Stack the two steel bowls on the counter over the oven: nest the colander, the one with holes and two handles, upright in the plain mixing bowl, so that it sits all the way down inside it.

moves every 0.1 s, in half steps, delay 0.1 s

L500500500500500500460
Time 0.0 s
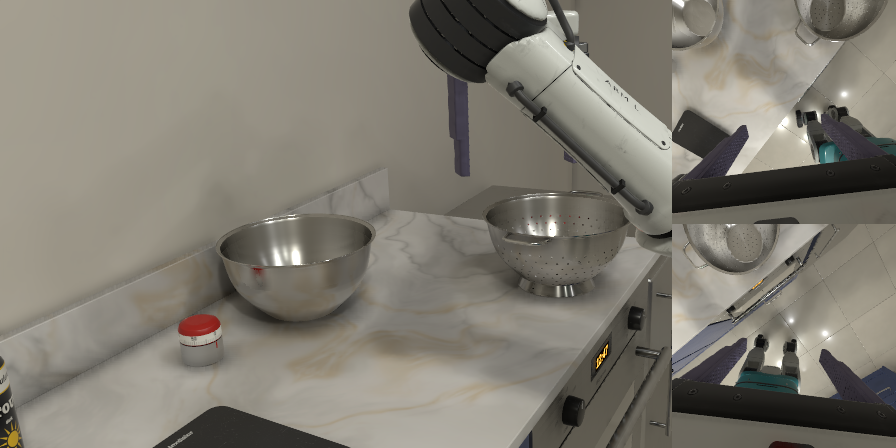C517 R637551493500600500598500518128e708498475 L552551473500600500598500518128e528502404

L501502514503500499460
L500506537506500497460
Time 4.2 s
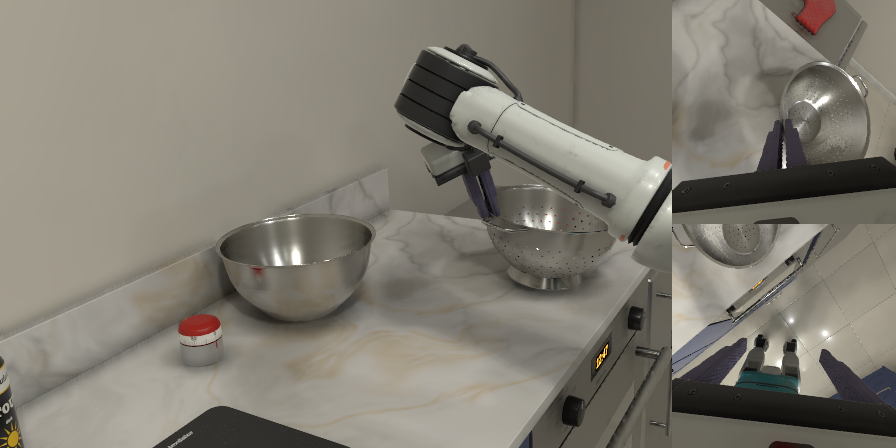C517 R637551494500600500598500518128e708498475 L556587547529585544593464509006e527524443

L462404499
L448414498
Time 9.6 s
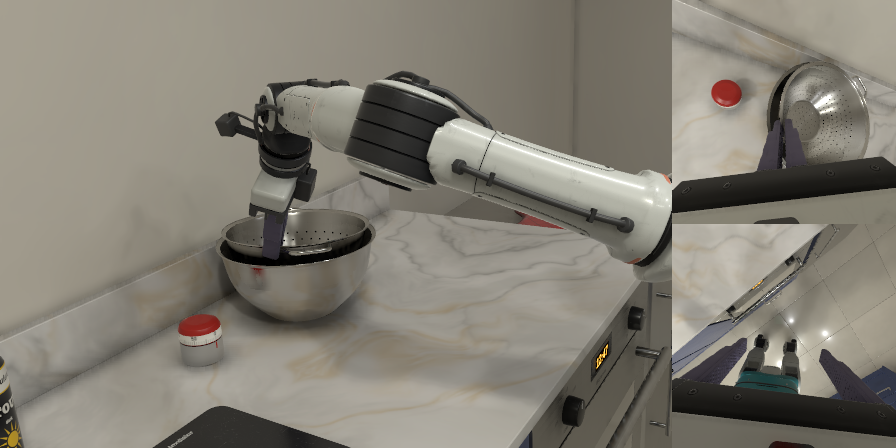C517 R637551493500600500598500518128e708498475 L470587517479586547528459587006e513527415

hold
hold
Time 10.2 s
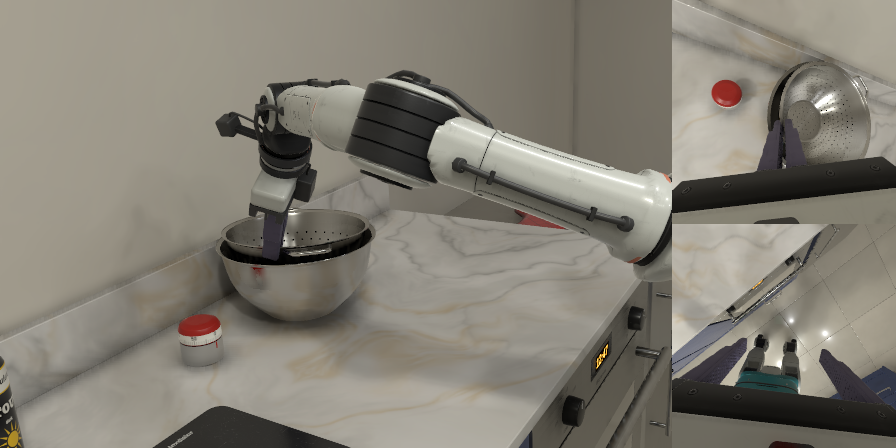C517 R637551494500600500598500518128e708498475 L470588517479586547528460587006e513527416

hold
hold
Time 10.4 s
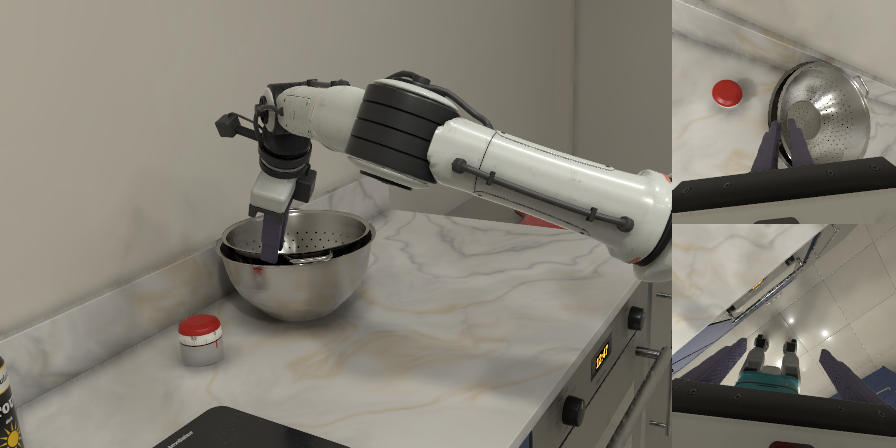C517 R637551493500600500598500518128e708498475 L470588516479586546528460587013e513527416

L502498501
L499486497
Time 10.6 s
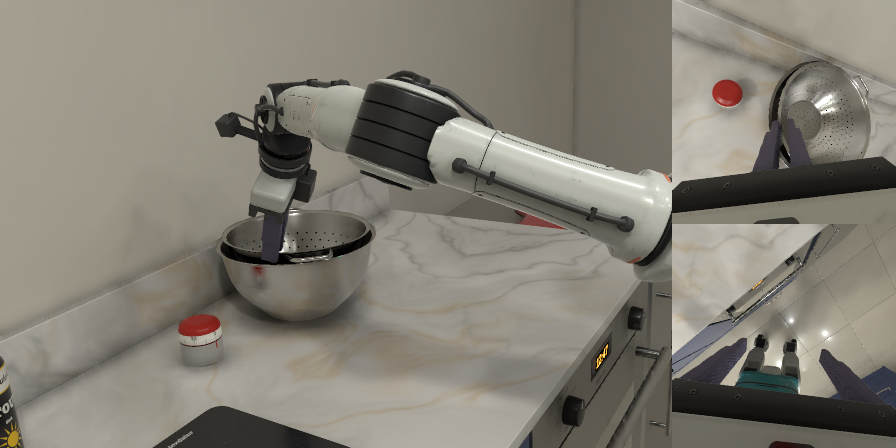C517 R637551493500600500598500518128e708498475 L470588516479586546528460587013e513527416

L495472493
L491456483
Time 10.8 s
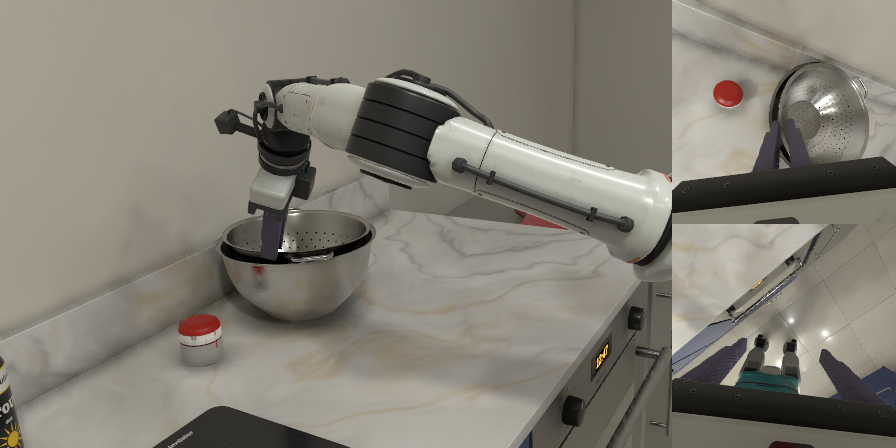C517 R637551494500600500598500518128e708498475 L470586516479586546528460587013e513527416

L488442477500500500540
L488432465500500500540
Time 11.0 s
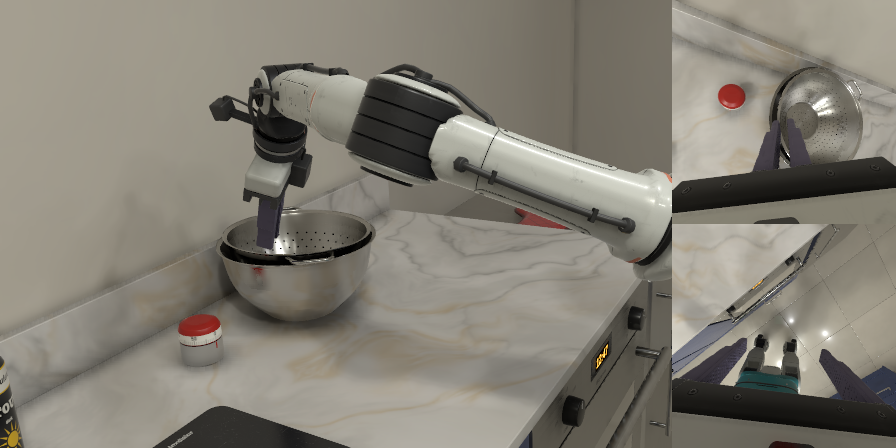C517 R637551494500600500598500518128e708498475 L468578513479586547529460587013e514525414

L491424460500500500540
L495422453500500500540
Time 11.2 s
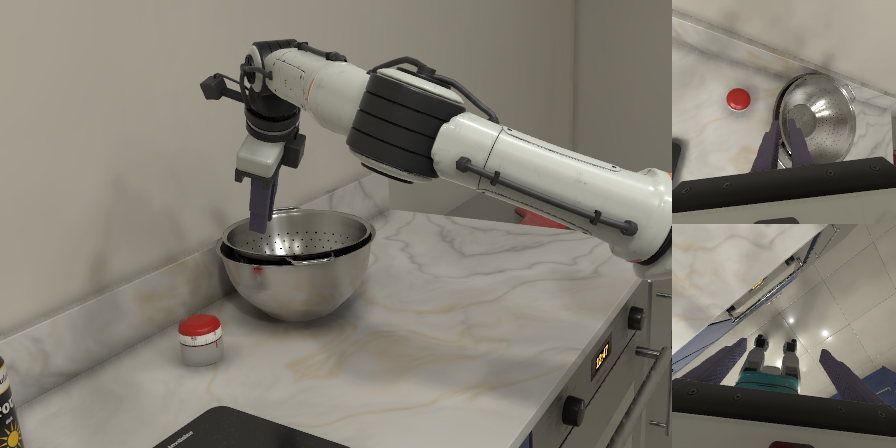C517 R637551494500600500598500518128e708498475 L467572510479586547529459587027e514525412

L499424453500500500540
L501440459498500499540
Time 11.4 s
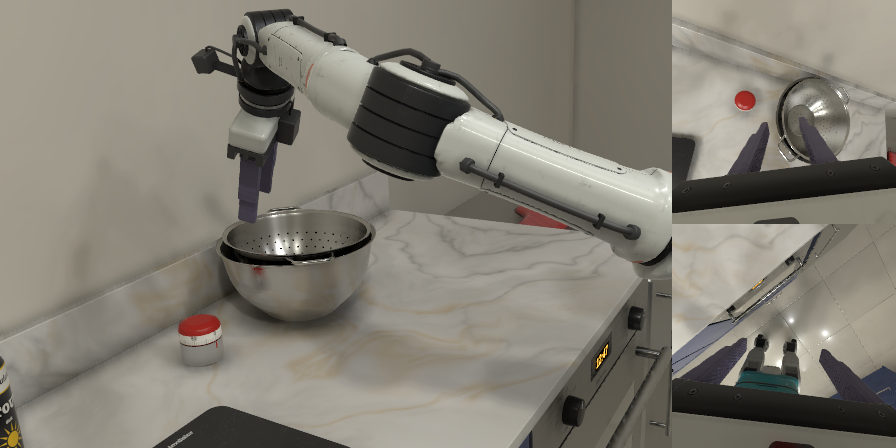C517 R637551493500600500598500518128e708498475 L467561504479586547529459587053e514522407

L501458470498500499540
L501478487500500500540
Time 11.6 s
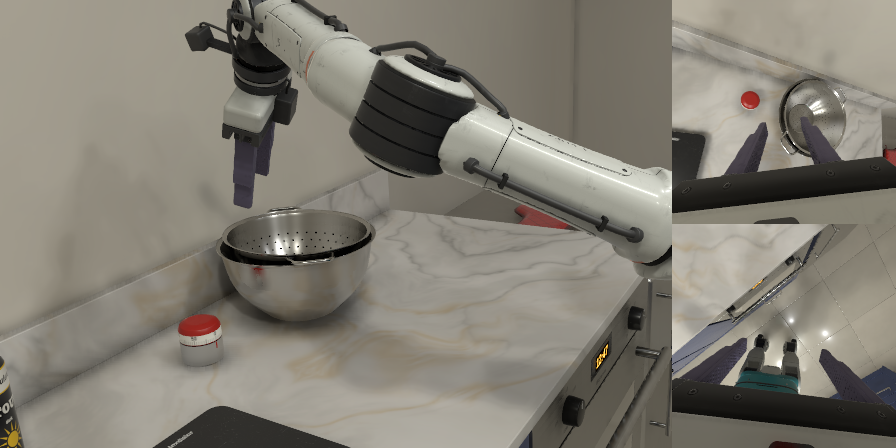C517 R637551493500600500598500518128e708498475 L467556500480586547529459587080e515521405

L500492496499500502540
L500500500499500502535
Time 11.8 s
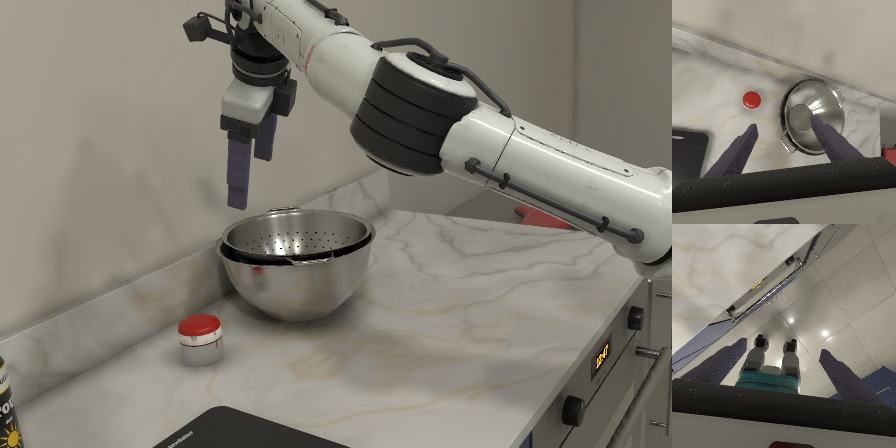C517 R637551493500600500598500518128e708498475 L467555499479586547529459587093e515521405

L502500501500500500500
hold
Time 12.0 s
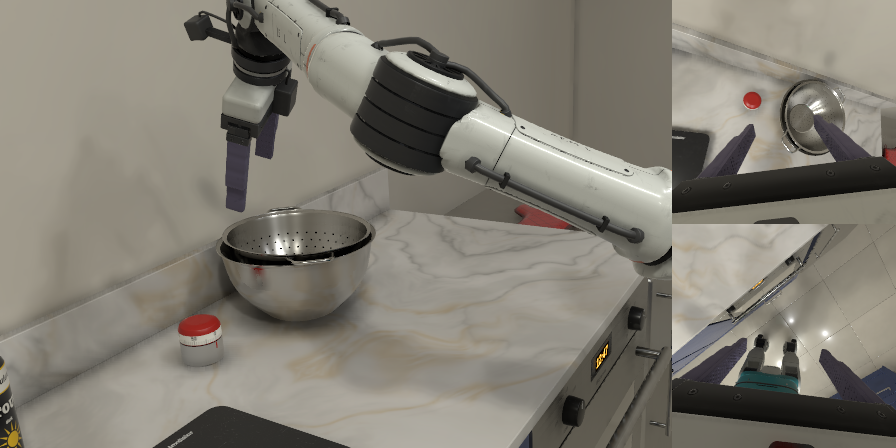C517 R637551494500600500598500518128e708498475 L467555499479586547529460587124e515521405

hold
hold
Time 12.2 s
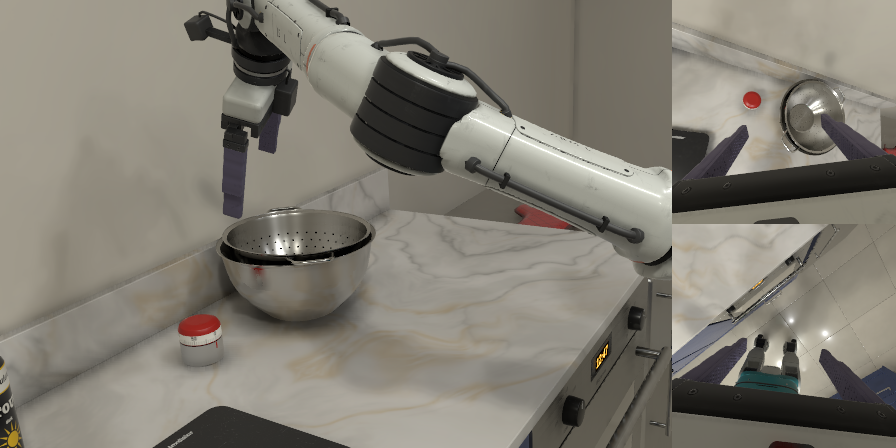C517 R637551493500600500598500518128e708498475 L467555499479586547529460587128e515521405

hold
L500502500
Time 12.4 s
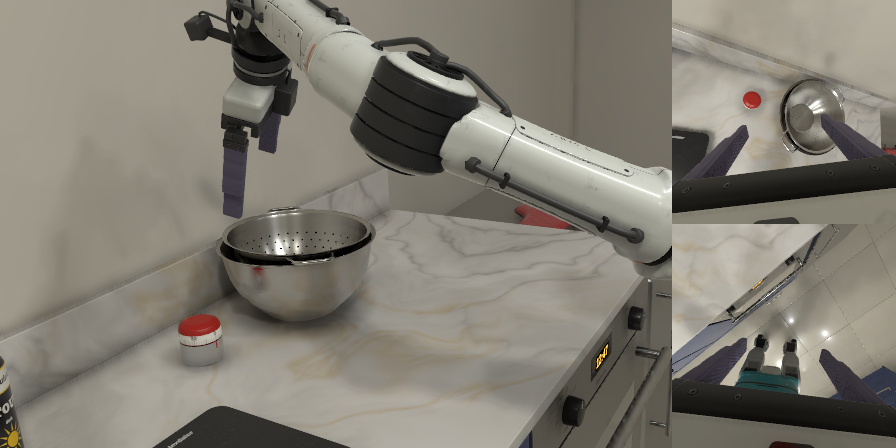C517 R637551493500600500598500518128e708498475 L467555499479586547529460587128e515521405

hold
hold
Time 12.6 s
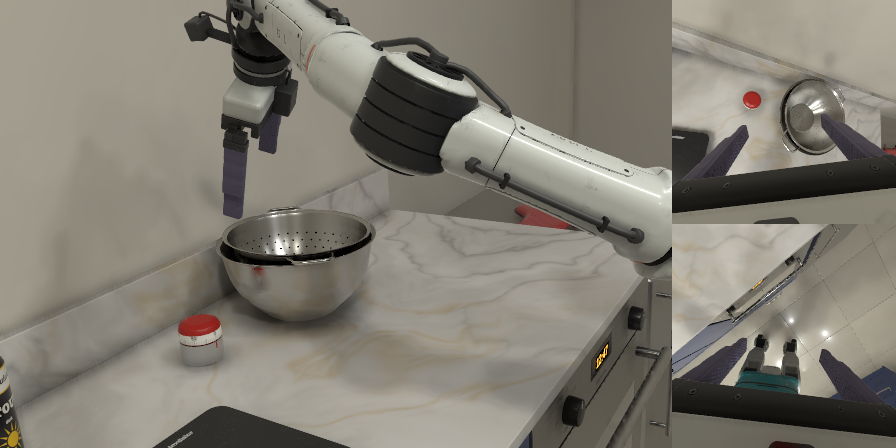C517 R637551493500600500598500518128e708498475 L467555499479586547529460587128e515521405

hold
hold
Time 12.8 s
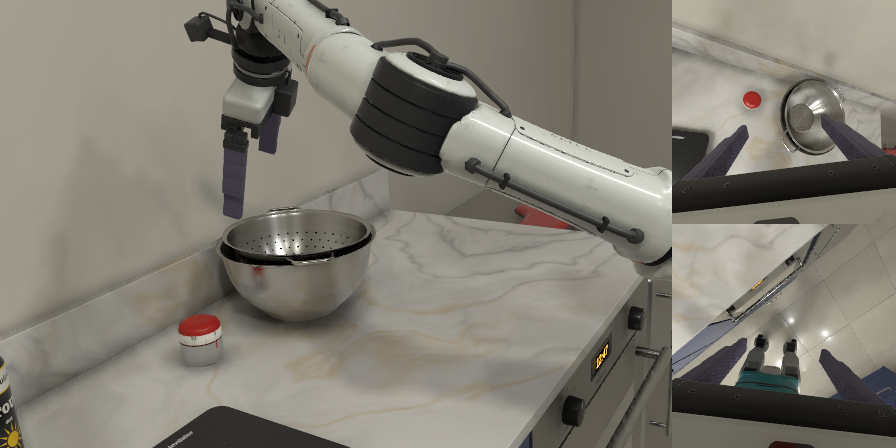C517 R637551493500600500598500518128e708498475 L467555499479586547529460587128e515521405

hold
hold
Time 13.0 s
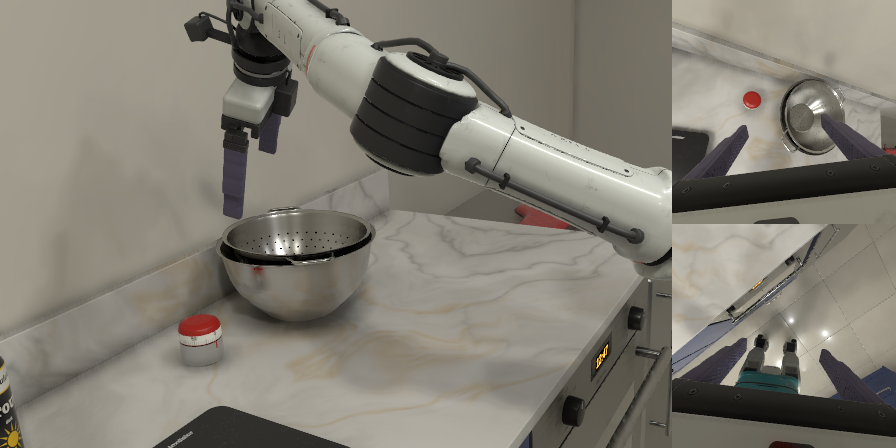C517 R637551493500600500598500518128e708498475 L467555499479586547529460587128e515521405

hold
hold
